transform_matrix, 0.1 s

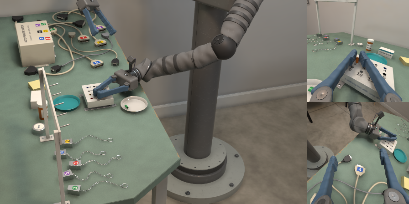R 453 -241 147, 14 77 -62, 92 13 38, 124. L 715 -31 60, 99 -14 -1, -14 -99 -1, 7. Camera 1866 1102 1128, -66 -50 -57, -62 79 3
right matrix: -0.371 0.917 0.145 0.453 0.626 0.132 0.768 -0.241 0.686 0.375 -0.623 0.147; gripper: 0.124
left matrix: 0.008 -0.136 0.991 0.715 -0.015 -0.991 -0.136 -0.031 1.000 -0.014 -0.010 0.060; gripper: 0.007

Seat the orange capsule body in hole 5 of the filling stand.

right matrix: -0.370 0.918 0.145 0.453 0.626 0.131 0.769 -0.241 0.686 0.375 -0.623 0.147
left matrix: 0.009 -0.136 0.991 0.711 -0.015 -0.991 -0.136 -0.031 1.000 -0.013 -0.011 0.059; gripper: 0.008
